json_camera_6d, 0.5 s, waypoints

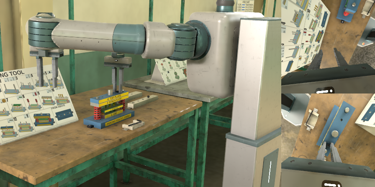R -114 -19 1834, -3 97 25, -96 -10 28, 19. L -387 -39 1540, -2 97 25, 98 7 -17, 49. Base. Camera 579, 3 -97 -24
{"right": {"position": [-0.114, -0.019, 1.834], "rotation": [-0.294, 0.228, -0.928, -0.955, -0.097, 0.279], "gripper": 0.019}, "left": {"position": [-0.387, -0.039, 1.540], "rotation": [0.186, -0.238, 0.953, 0.982, 0.069, -0.175], "gripper": 0.049}, "base": [0.000, 0.000, 0.000]}

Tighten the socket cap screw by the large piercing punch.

{"right": {"position": [-0.114, -0.019, 1.834], "rotation": [0.817, 0.163, -0.553, -0.576, 0.187, -0.796], "gripper": 0.019}, "left": {"position": [-0.387, -0.039, 1.540], "rotation": [0.187, -0.238, 0.953, 0.982, 0.069, -0.175], "gripper": 0.049}, "base": [0.000, 0.000, 0.000]}
